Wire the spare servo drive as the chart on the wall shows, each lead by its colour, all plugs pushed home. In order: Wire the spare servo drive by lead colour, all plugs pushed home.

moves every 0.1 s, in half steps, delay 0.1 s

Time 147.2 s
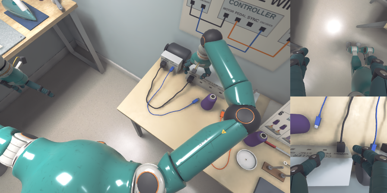C565 R552667361496600503415495552061t500460646i512539647m488538647e562614285 L374639328501600500597499477126t500575645i512426647m488426647e312614303

R555490414485506504500
R555498414485506506500
R548502420485506506500
R541506432488506503500e516498454
R529514454492504502500
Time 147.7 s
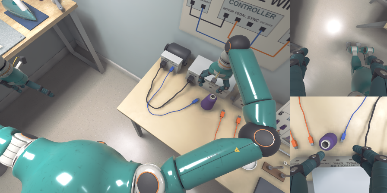C565 R565663338491599490419499558061t500460646i512539647m488538647e569614270 L374639328501600500597499477126t500575645i512426647m488426647e311614303

R516520475
R507520488496500501500
hold
hold
hold
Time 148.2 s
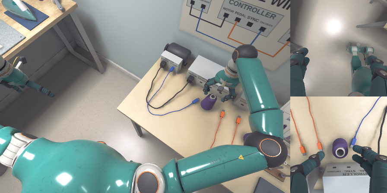C565 R570667331490598486420500559061t500460646i512539647m488538647e571615265 L374639328501600500597499477126t500575645i512426647m488426647e311614303

R499516502t500503499i500498499m500498499
R497534503t500511498i500491498m500491498
R498540501t500504499i500497499m500497499
R500538500t500513498i500490499m500489499
R500530500502500499500t500496501i500502501m500503501
